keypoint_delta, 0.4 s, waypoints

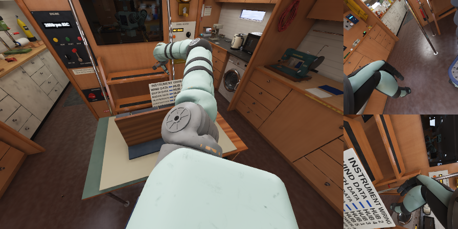R -33 366 792, 39 91 16, -36 0 93, 30, tips 13 18 105, 17 61 105, 3 61 105. L -240 876 -360, 0 100 0, 88 0 -48, 13, tips 13 -21 105, 13 -57 105, 5 -37 62. Base. Head -72 45. Camera 1577, 0 71 71, 100 0 0

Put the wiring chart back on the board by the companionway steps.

R516453432501500497498500505t499500500i500500500m500500500 L500500500t500500500i500500500m500500500 B500500500
